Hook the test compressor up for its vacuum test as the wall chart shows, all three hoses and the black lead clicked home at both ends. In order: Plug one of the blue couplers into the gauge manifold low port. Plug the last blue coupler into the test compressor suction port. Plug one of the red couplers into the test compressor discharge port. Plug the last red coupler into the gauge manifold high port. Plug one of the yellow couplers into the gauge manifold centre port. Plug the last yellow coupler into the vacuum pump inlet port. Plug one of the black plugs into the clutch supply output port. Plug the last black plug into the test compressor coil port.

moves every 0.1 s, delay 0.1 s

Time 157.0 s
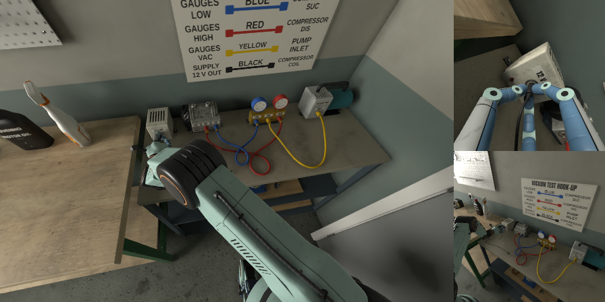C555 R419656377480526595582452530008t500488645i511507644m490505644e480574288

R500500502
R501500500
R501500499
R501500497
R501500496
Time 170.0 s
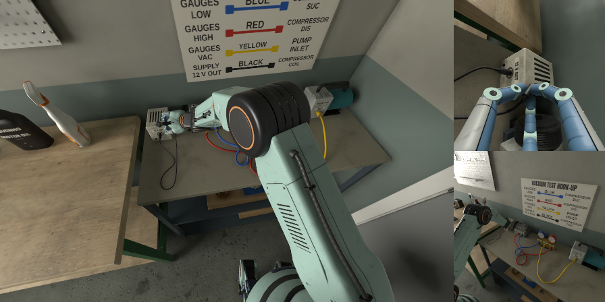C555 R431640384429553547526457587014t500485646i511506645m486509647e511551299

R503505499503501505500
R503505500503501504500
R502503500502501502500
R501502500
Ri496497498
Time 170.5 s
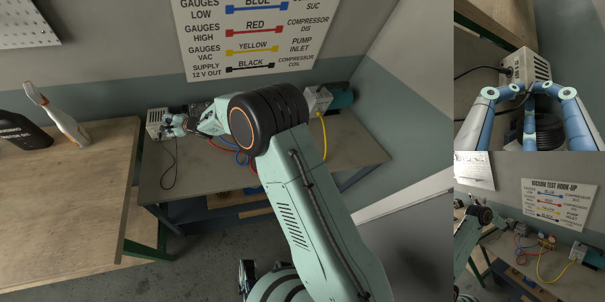C555 R431642384427546550530455584019t500483646i514508645m484510647e511552300

Ri495497498
Rt500505500i501501501m505497500
R500500500i502502501
R500499500
R500497501t500501500i499499500m502498499
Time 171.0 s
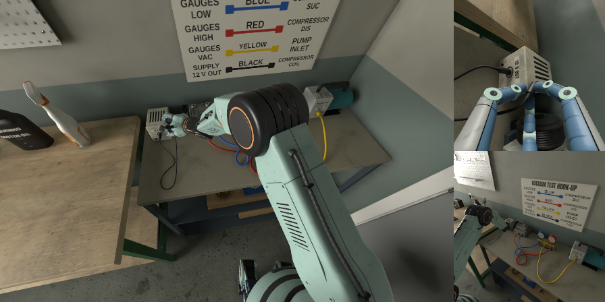C555 R431641384427546550530456584015t500487647i516509646m488508647e511552300

R500497501t500506497i491495496m508495495
R500498500t500507497i490494496m509494495
Rt500508496i490494496m509495495
Ri491495496m510495495
Rt500508496i490494495m510494494
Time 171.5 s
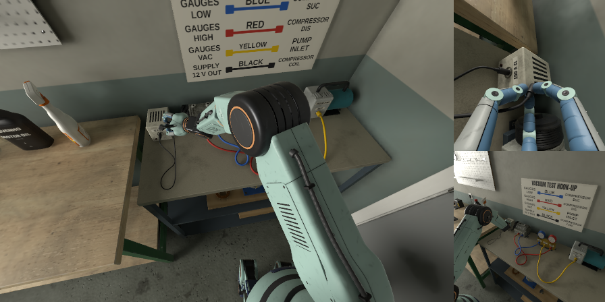C555 R431641384427547550530456584009t500489646i513507646m489506646e511551300

Rt500509496i489494494m511494494
Rt500509495i488493493m512493493
hold
R501499499
R504498496
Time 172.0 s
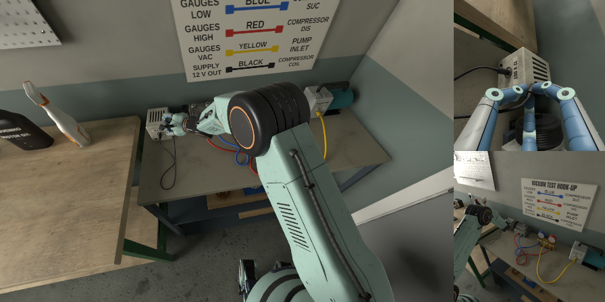C555 R432640384427547550530456584009t500489645i513507645m490506646e512551299

R508497489501502501500
R512497482501504501500
R517501479502507502500
R520506480503511503500t500510495i487492493m513493493
R521511485504514503500t500511494i485491491m515492491
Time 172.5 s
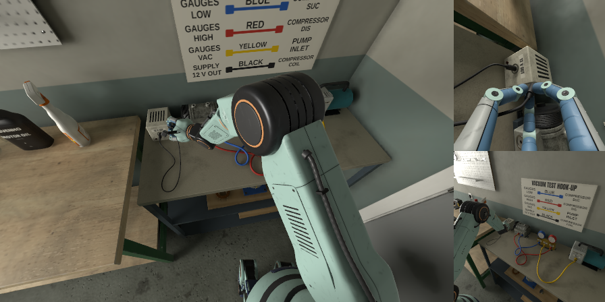C555 R439640375432542560540454579009t500489645i513507645m490506645e513544295

R520514489505515503500t500513493i483490490m516490490
R521515491505516503500i482490489m517490489
R521515492504517503500
R521515494504517503500
R522516496505517503500
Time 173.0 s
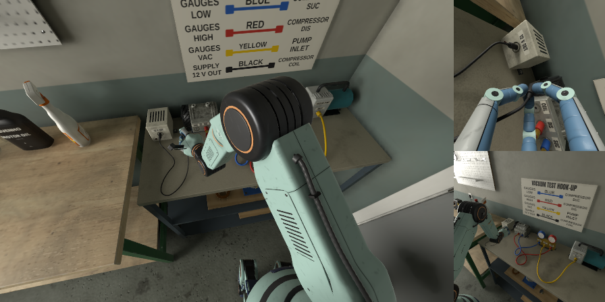C555 R452648371451533580564451559008t500489645i513507645m490505645e508547295

R522517501505516503500
R521517507505515503500
R516514512504512503500
R511511513502509502500
R505506511501505501500
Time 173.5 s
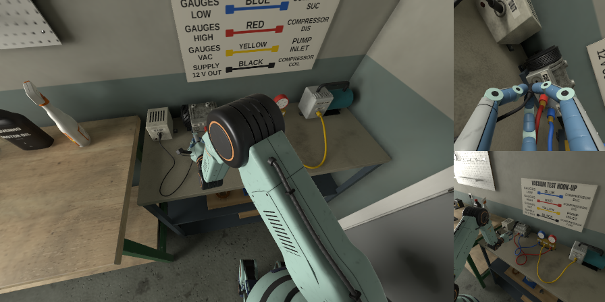C555 R462655375470525592578451539008t500489645i513507645m490505645e502557298

R501503507
R499501504t500514492m518490488
hold
hold
hold
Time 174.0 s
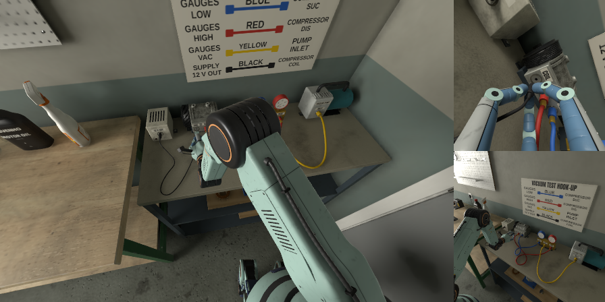C555 R463656377472525593579451537008t500489645i513507645m490505645e502559299

R500500501t500517490i478487485m522487484
R500500503501500500500t500518489i477487484m523487483
R499500504502501500500i476487483
R499500505502502501500
R498500505
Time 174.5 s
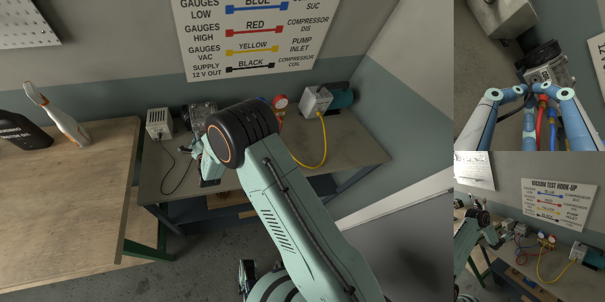C555 R462656378473523594580451535008t500490645i512507645m490505645e502560299

R499500506502501500500
R499500506502501500500
R499499506
R499499505
R499500505
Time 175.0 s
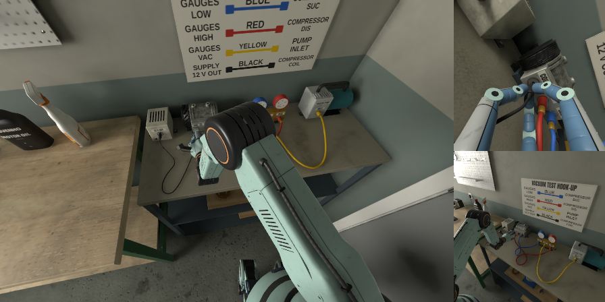C555 R462656381474521594580450533008t500490645i512507645m490505645e501562300

R499500505
R499500506
R499500507
R499500508
R499500509
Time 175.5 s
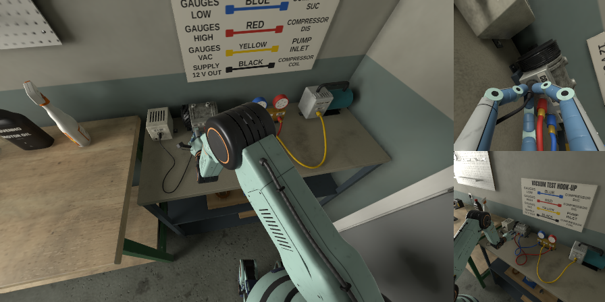C555 R461656383474521594580450533007t500490645i512507645m490505645e501563301

R499500510
R498500511
R498500511
hold
hold
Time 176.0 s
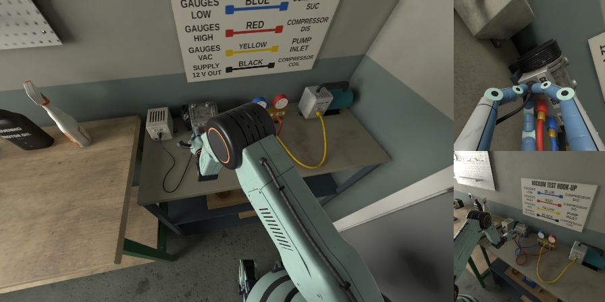C555 R461656385474521594580450533007t500489645i512506644m490504645e501563302

R499500506
R499500504
R500500502
R500500500
R500500498
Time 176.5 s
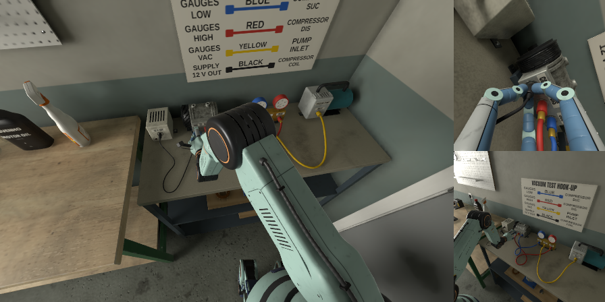C555 R461656384474521594580450533007t500489645i512506645m490504645e502563301

R501500497
R501500497
hold
hold
R500500499
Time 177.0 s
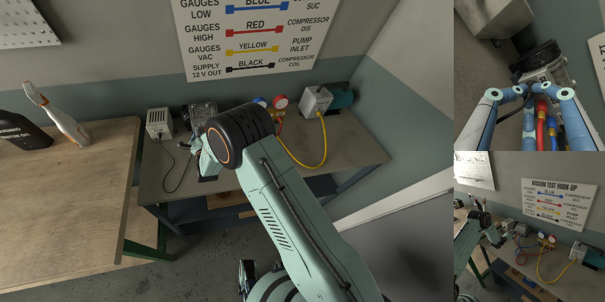C555 R461656384474521594580450533007t500489645i512507645m490505645e502563300

hold
hold
hold
R500500500
hold
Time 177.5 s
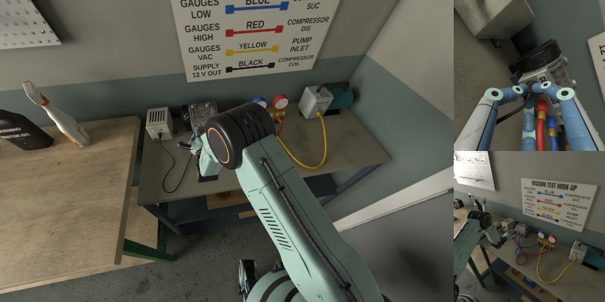C555 R461656384474521594580450533007t500489645i512507645m490505645e501563301

hold
hold
Ri477487485
R500499498t500511494i484491491m515492490
R501499497t500498499i497499498m502500498
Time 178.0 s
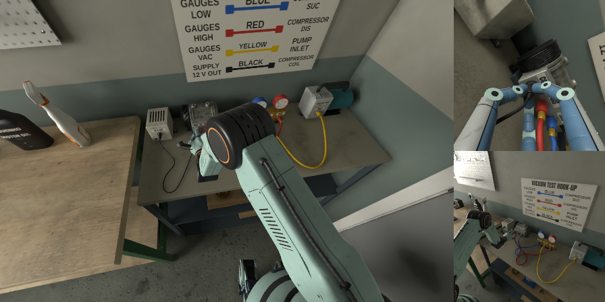C555 R461656384474521594580450533008t500489645i512507645m490505645e501563301

Rt500490501i505503501m493505501
Rt500490501i506504501m492506501
Rt500491502i506504502m491507502
R500500499t500497501m493506502
Ri501501500
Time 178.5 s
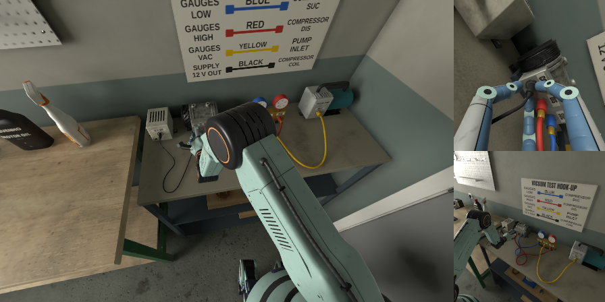C555 R461656383474521594580450533027t500478647i519511647m481511647e501562300

R500499499
R501493498
R502486495499500500500t500493500i506504500m493505500
R502479491498500500500t500481500i517510501m481511499
R503473486497500499500t500477499i520512500m475516497
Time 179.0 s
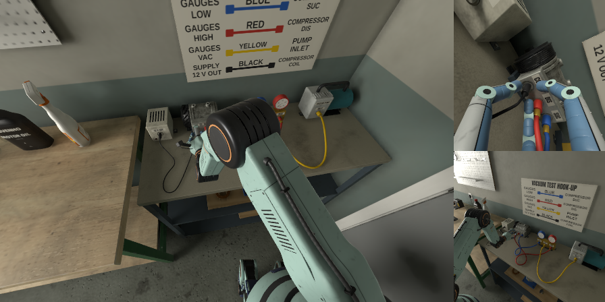C555 R462651381474522594580451534042t500472647i523514647m470512647e503557298

R505467479494501498500t500483500i516509500m479518497
R507462474491501498500m488520497
R507460473490501497500
R507463474489500496500t500499500m501514499
R504467476489500497500m508497502
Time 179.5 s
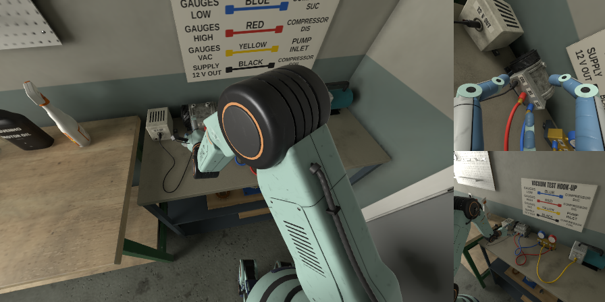C555 R464633369474537589579454542084t500455647i539523647m450532644e511533284

R503470478490500498500m510491503
R503477483492500498500
R502485490495500499500m505494501
R500493496
R500498499499500499500
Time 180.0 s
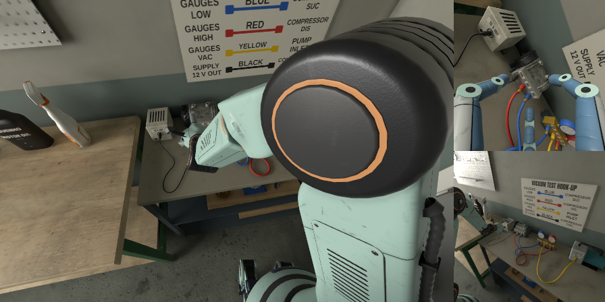C555 R465622361475548584578458547075t500454647i539523647m460524647e519522273

hold
hold
hold
hold
hold
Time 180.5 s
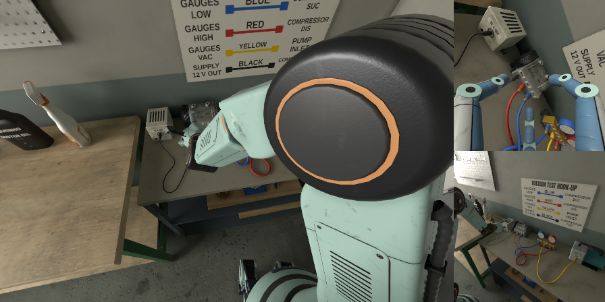C555 R465622361476548584577458547075t500454647i539523647m460523647e519522273

hold
hold
hold
hold
hold
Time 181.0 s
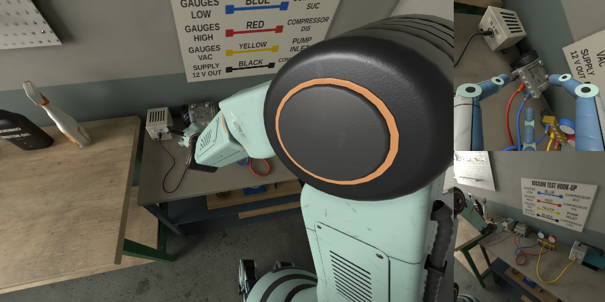C555 R465622361476548584577458547075t500454647i539523647m460523647e519522273

hold
hold
hold
hold
hold
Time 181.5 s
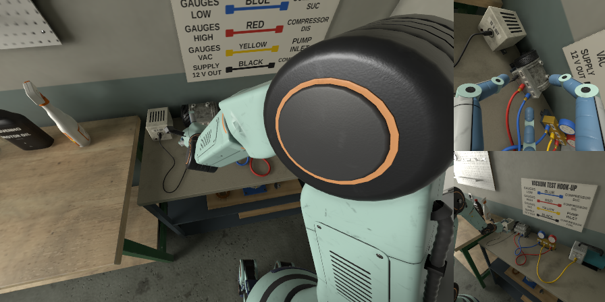C555 R465622361476548584577458547075t500454647i539523647m460523647e519522273

done
